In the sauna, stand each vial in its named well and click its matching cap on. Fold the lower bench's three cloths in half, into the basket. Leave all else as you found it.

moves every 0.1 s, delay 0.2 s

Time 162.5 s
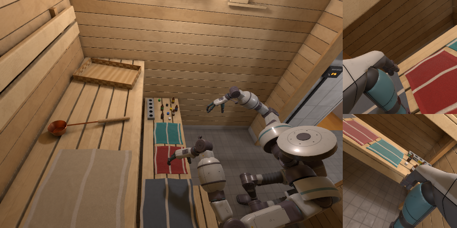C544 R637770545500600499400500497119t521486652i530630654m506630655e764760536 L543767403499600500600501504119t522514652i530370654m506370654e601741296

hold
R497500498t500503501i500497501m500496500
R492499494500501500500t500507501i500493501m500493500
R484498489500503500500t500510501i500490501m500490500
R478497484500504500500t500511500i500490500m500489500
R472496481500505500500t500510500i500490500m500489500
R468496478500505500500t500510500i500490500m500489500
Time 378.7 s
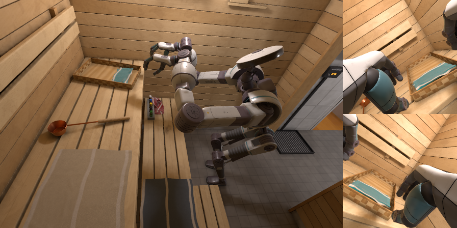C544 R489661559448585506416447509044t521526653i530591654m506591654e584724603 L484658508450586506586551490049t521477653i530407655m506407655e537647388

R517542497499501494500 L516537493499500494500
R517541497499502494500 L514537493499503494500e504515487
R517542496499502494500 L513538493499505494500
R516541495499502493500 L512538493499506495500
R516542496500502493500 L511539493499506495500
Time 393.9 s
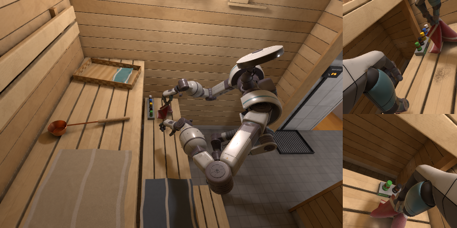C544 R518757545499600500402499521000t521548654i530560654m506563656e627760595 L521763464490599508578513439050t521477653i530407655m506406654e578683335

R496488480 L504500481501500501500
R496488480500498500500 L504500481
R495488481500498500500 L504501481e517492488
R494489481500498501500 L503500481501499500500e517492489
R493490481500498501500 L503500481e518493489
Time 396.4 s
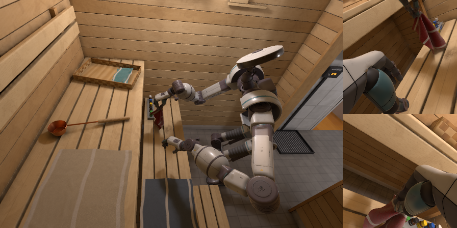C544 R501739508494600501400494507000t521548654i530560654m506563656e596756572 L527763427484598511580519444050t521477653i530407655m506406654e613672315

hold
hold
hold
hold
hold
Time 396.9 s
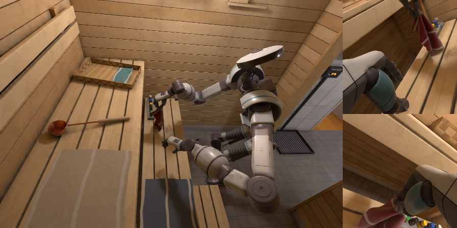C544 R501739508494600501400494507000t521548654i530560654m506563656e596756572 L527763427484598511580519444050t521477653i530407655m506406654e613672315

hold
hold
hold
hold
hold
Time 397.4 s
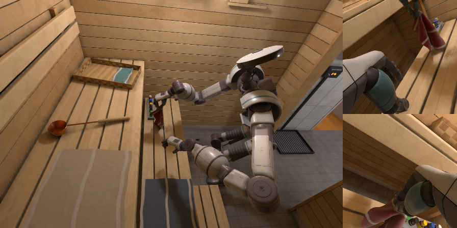C544 R501740508494600501400494507000t521548654i530560654m506563656e596756572 L527763427484598511580519444050t521477653i530407655m506406654e613672315

hold
hold
hold
hold
hold
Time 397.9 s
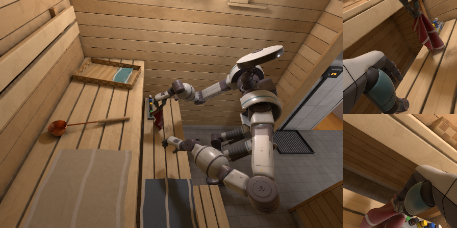C544 R501739508494600501400494507000t521548654i530560654m506563656e596756572 L527763427484598511580519444050t521477653i530407655m506406654e613672315

hold
hold
hold
hold
hold
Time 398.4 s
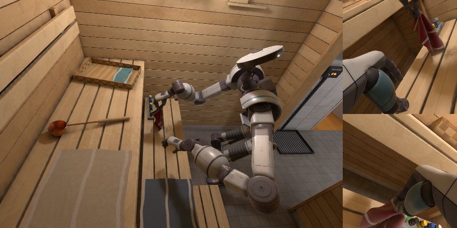C544 R501739508494600501400494507000t521548654i530560654m506563656e596756572 L527763427484598511580519444050t521477653i530407655m506406654e613672315

hold
hold
hold
hold
hold
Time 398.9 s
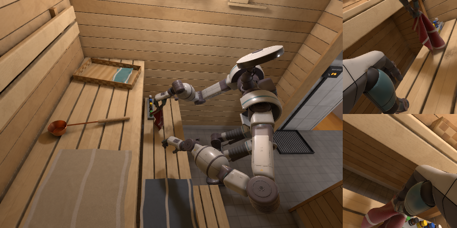C544 R501739508494600501400494507000t521548654i530560654m506563656e596756572 L527763427484598511580519444050t521477653i530407655m506406654e613672315

hold
hold
hold
hold
hold
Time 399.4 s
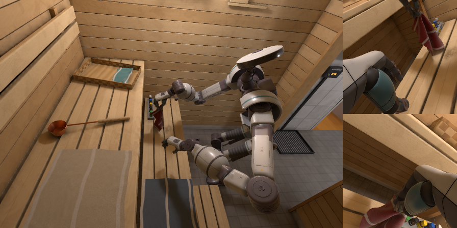C544 R501739508494600501400494507000t521548654i530560654m506563656e596756572 L527763427484598511580519444050t521477653i530407655m506406654e613672315

hold
hold
hold
hold
hold
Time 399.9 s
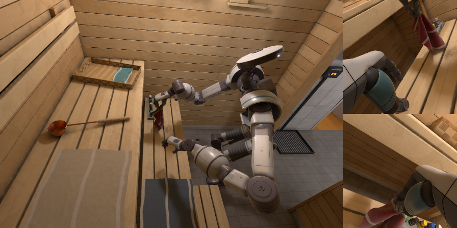C544 R501739508494600501400494507000t521548654i530560654m506563656e596756572 L527763427484598511580519444050t521477653i530407655m506406654e613672315

hold
hold
hold
hold
hold
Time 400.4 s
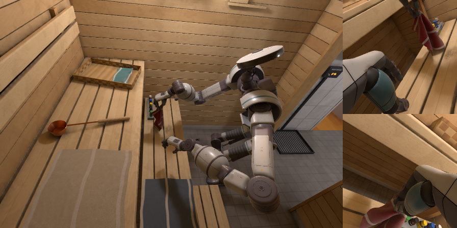C544 R501739508494600501400494507000t521548654i530560654m506563656e596756572 L527763427484598511580519444050t521477653i530407655m506406654e613672315

hold
hold
hold
hold
R501499500500498500500 L499499502501500500500
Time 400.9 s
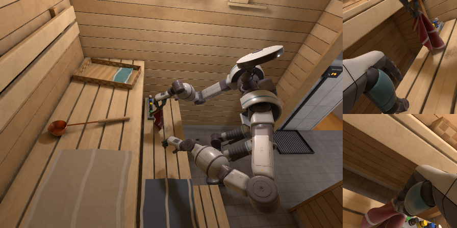C544 R501739508494600501400494507000t521548654i530560654m506563656e596756572 L527763427484598511580519444050t521477653i530407655m506406654e613672315

R502497501500496500500 L498497505502500499500
R504495503500494500500 L497495510503499498500
R506494504500492500500 L495493514503499497500
R507493504500490499500 L493491518504499495500
R507492504499488499500 L492490520505499495500
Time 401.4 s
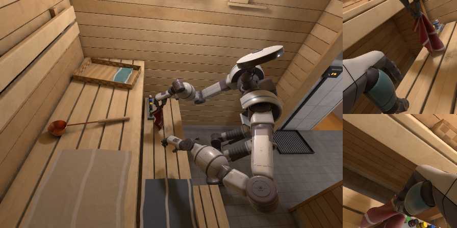C544 R502738509494600500400494500000t521548654i530560654m506563656e597755575 L526762429486598514581520445050t521477653i530407655m506406654e610673316

R507493504499487499500 L492490521506499495500
R507495505500487500500 L492489521506499495500
R507496504500488500500 L492489521506499495500e481497507
R507497503500488499500 L493489521506499495500e481497508
R506498502500488499500 L492489521506499495500e482499508
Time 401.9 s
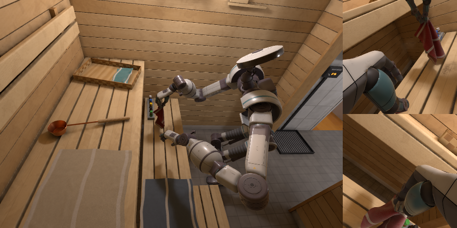C544 R506735511495600499402495479000t521548654i530560654m506563656e599753582 L522757440495597523584517448050t521477653i530407655m506406654e601674320

R505499503500488500500 L492490521505499494500e483502507
R505500503500488500500 L492490521505499495500e483503508
R505500503499487499500 L493490521506499495500e483501509
R505500503500487499500 L493490521506498495500
R505500503500488499500 L492490521506498495500
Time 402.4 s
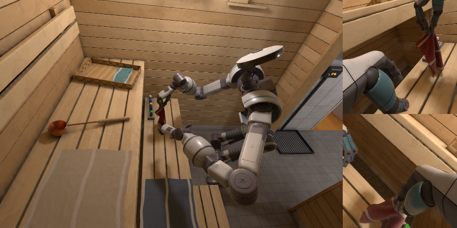C544 R509734512495600499409495458000t521548654i530560654m506563656e600751587 L519751452503595532586514451050t521477653i530407655m506406654e592674324

R505500502500488500500 L492490521506499495500
R505500502499488500500 L492490521506499495500
R505500503500487499500 L492490520506499495500
R505500503500487499500 L492490521505499495500
R505500503500488500500 L492490521505499495500
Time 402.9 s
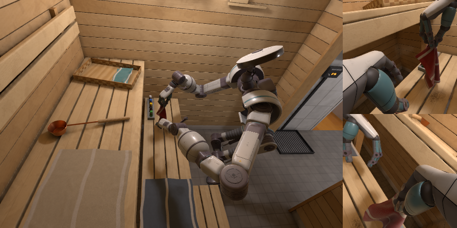C544 R512734513496600498420496441000t521549654i530560654m506563656e602750591 L516746462510591541588511454050t521477653i530407655m506406654e585675328

R505500502500488500500 L493490521506499495500
R505500503500488499500 L493490520506498495500
R505500503500488499500 L493490521506499495500e484499512
R505500503500488499500 L492490521506499495500e484498512
R505500502500487500500 L492490521506499495500
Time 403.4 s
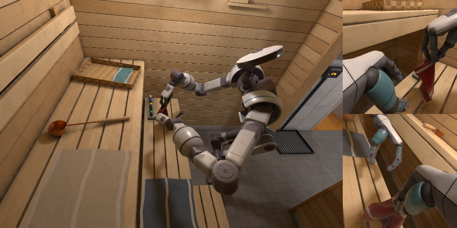C544 R515734515497600498436497423000t521549654i530560654m506563656e602747596 L512740474518584551590506457050t521477653i530407655m506406654e576675335

R505500502500487500500 L493490521506498494500
R505500502500488499500 L493490521506498495500
R504500503500489499500 L493492518505499496500
R504500502500491499500 L494494515504499496500
R503500501500494500500 L496495510503499497500
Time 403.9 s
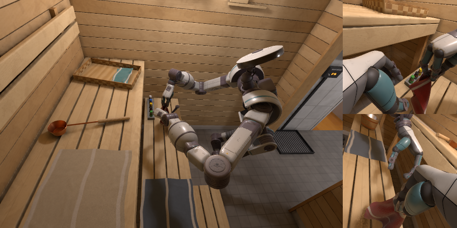C544 R517734516498600497455497411000t521549654i530560654m506563656e601744598 L509735485525576560591502459050t521477653i530407655m506406654e569676341

R502500500500496500500 L499497507
hold
hold
hold
hold
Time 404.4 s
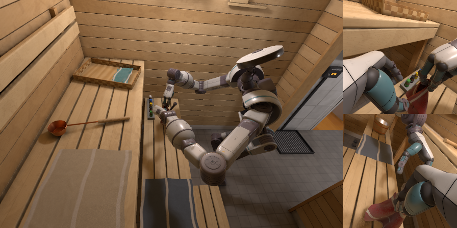C544 R519734516499600497463497407000t521549654i530560654m506563656e601744599 L508733490527573562592500460050t521477653i530407655m506406654e567677343

L500499500
hold
hold
hold
hold
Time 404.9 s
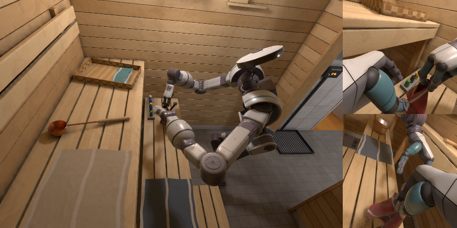C544 R518734516499600497463497407000t521549654i530560654m506563656e601744599 L507733490527573562592500460050t521477653i530407655m506406654e567677343

hold
hold
hold
hold
hold
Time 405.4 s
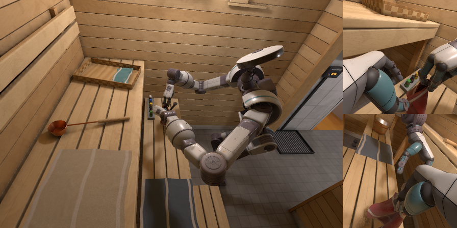C544 R518734516499600497463497407000t521549654i530560654m506563656e601744599 L507733489527573562592500460050t521477653i530407655m506406654e567677343

hold
hold
hold
hold
hold
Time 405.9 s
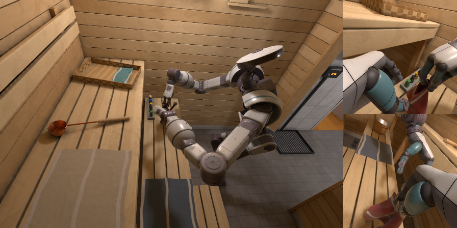C544 R518734516499600497463497407000t521549654i530560654m506563656e601744599 L507733489527573562592500460050t521477653i530407655m506406654e567677343

hold
hold
hold
hold
hold
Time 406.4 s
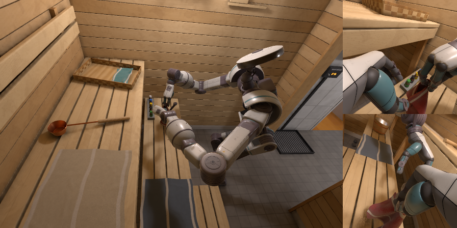C544 R518734516499600497463497407000t521549654i530560654m506563656e601744599 L507733489527573562592500460050t521477653i530407655m506406654e567677343

hold
L500501500
L501502501500499500500
L502503503500498500500
L505506505500496500500
L506508507499494500500e498508504
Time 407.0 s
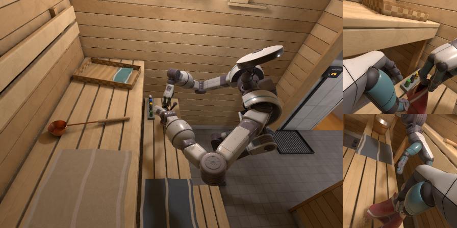C544 R518734516499600497463497407000t521549654i530560654m506563656e601744599 L508734490527573562592500461050t521477653i530407655m506406654e567678343

L507509508499493500500
L506508508499493500500
L507509508499494500500
L507510508499494501500
L506510509499494501500
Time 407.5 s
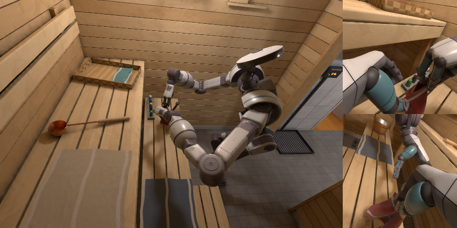C544 R518734516499600497463497407000t521549654i530560654m506563656e601744599 L510738493520574564596499471050t521477653i530407655m506406654e566684345

L505511509499494501500
L504511511
L504513512500499500500
L503514512e494510510
L503514512e494510510
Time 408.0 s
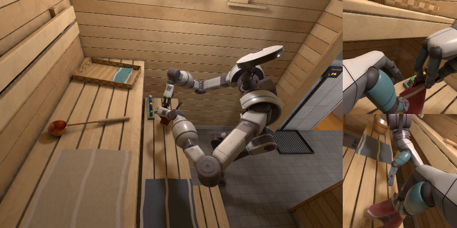C544 R518734516499600497463497407000t521549654i530560654m506563656e601744599 L513743498514575564598500479050t521477653i530407655m506406654e565693348

L503514512e495511510
L503514512e496512510
L502511508
L501506505
L500502502
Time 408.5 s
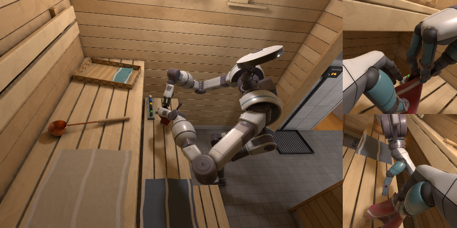C544 R518734516499600497463497407000t521549654i530560654m506563656e601743599 L514750504514575564598500478050t521477653i530407655m506406654e563698353

hold
L500500500
hold
Lt500496500i500502500m500502500
Lt500493500i500506500m500505500
hold
Lt500495500i500506500m500505500
